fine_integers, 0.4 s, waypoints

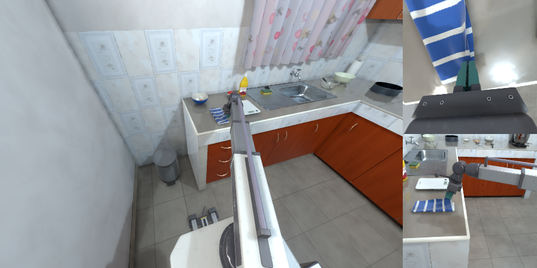R 801 -306 930, 34 -3 -94, -9 -100 0, 2. Camera 35 145 1519, 71 -22 -67, -30 -95 0
80104,-30623,92951,30787,-1381,5466,195

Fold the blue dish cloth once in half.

79222,-30764,92952,30768,-1466,5445,0
